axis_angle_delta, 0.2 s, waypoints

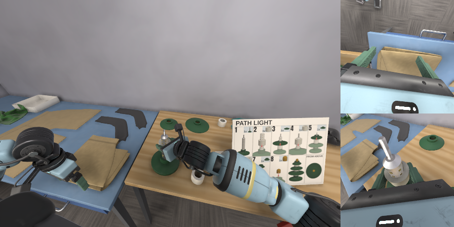R 525 162 937, 48 72 -50, 84 -55 1, 54. L 278 437 903, -1 -1 -100, 0 100 -1, 110. Base. Head 17 34. Camera 188 26 1353, 79 24 -56, 30 -96 0

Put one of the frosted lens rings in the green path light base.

right position: 0.0 0.0 -0.6; gripper: 5.0
left position: 0.0 0.0 0.0
base: 0.0 0.0 0.0
